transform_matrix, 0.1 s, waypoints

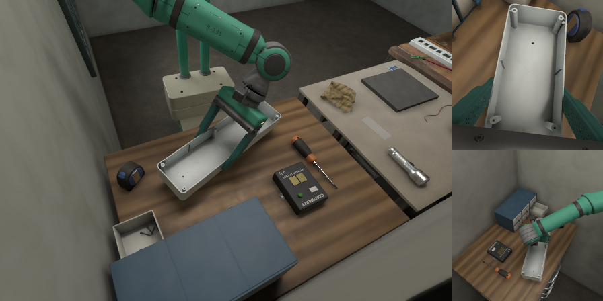R 573 -225 69, 12 -54 -83, -90 -42 14, 102. Camera 955 -360 613, -55 25 -80, 35 94 6
matrix: 0.423 -0.898 0.124 0.573 -0.729 -0.419 -0.541 -0.225 0.538 0.138 -0.832 0.069; gripper: 0.102

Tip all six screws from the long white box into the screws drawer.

matrix: 0.353 -0.925 0.142 0.569 -0.770 -0.373 -0.518 -0.223 0.532 0.074 -0.844 0.059; gripper: 0.096
